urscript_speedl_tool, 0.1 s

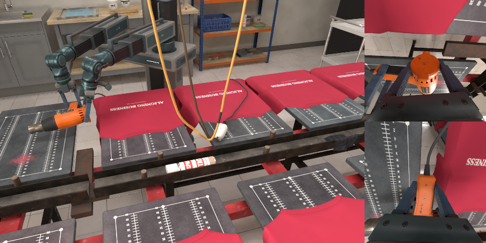R -538 654 1135, 10 99 2, 96 -10 24, 46. L -453 643 1037, -29 95 -12, 41 1 -91, 68. Camera 741, -1 55 83, 100 2 0

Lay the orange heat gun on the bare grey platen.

speedl(in_tool([0.004, -0.099, -0.009, 0.00, 0.00, 0.00]), a=5) # right
rq_move(139) # right
speedl(in_tool([-0.091, -0.016, 0.032, 0.00, 0.00, 0.00]), a=5) # left
rq_move(70) # left
